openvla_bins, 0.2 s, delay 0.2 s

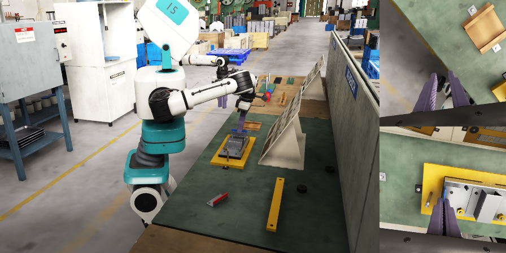R 254 21 1585, -13 90 42, -35 35 -87, 2. L 190 -122 1823, 3 93 36, 64 26 -72, 26. Base. Camera 668, -3 -93 -36

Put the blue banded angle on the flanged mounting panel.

128 131 129 128 128 128 0 128 128 128 128 128 128 52 128 128 128
